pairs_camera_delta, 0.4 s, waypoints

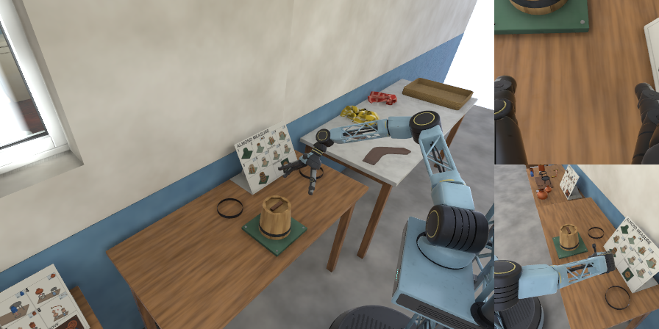R 274 97 1620, -51 86 10, -64 -45 62, 152, tips 0 -93 176, 30 125 157, 0 91 178, -30 123 159. Base. Camera 1130, 2 -81 -59

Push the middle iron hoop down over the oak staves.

position x=+73 y=-71 z=+113 rotation rx=+6.5 ry=+14.4 rz=+0.7 thumb thumb_x=+0 thumb_y=+0 thumb_z=+0 index index_x=+0 index_y=+0 index_z=+0 middle middle_x=+0 middle_y=-1 middle_z=+0 ring ring_x=+0 ring_y=+2 ring_z=-2 | base forward=+0 left=+0 turn_left=+0.0
